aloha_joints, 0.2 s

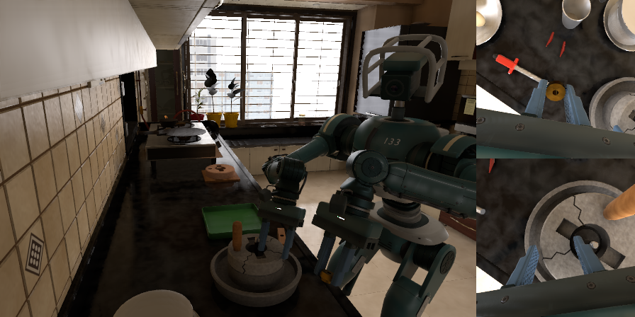R joints 71 0 -62 76 -131 90 34, 551 84 102, 35 20 -91, 50 -87 0, 56. L joints 92 51 -77 89 -105 89 46, 580 304 185, 38 6 -92, 17 -99 1, 27. Torso joints 345. Base. Camera 967 672 552, -45 -85 -28, -89 46 1
[1.605, 0.883, -1.344, 1.548, -1.841, 1.552, 0.808, 0.25, 1.236, -0.001, -1.085, 1.319, -2.283, 1.579, 0.585, 0.51, 0.345, 0.000, 0.000, 0.000]

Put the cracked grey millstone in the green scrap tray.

[1.605, 0.884, -1.344, 1.548, -1.841, 1.552, 0.809, 0.00, 1.211, 0.007, -1.101, 1.322, -2.298, 1.552, 0.587, 0.51, 0.345, 0.000, 0.000, 0.000]
